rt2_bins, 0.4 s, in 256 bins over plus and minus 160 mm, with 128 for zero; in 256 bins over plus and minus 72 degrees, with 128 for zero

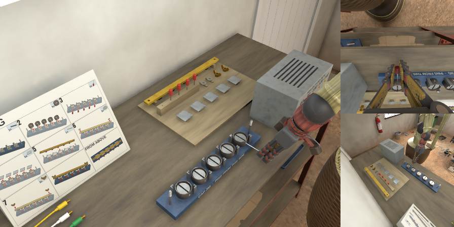R 311 224 892, 36 7 -93, -20 98 0, 12. Base. Camera -99 910 1740, 60 -44 -67, -59 -81 0

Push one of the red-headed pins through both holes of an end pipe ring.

0 135 129 128 128 127 128 241 128 128 128
